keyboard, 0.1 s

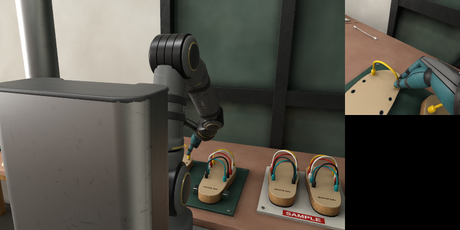R 60 383 937, -43 89 15, 33 0 95, 0, tips 14 35 106, 14 44 106, 5 37 55. Base. Camera 454, 0 26 97, 100 1 0

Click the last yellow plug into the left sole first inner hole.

-
